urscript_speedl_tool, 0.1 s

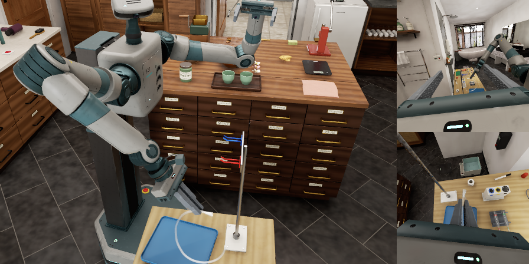R 0 813 743, 58 81 -8, -35 17 -92, 7. L 212 396 1316, -23 9 -97, -97 -4 23, 128. Camera 1833, 0 57 82, 100 0 0

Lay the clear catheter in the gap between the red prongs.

speedl(in_tool([0.067, -0.029, -0.071, 0.40, 0.33, -0.45]), a=5) # right
rq_move(241) # right
speedl(in_tool([0.000, 0.000, 0.000, 0.00, 0.00, 0.00]), a=5) # left
rq_move(0) # left
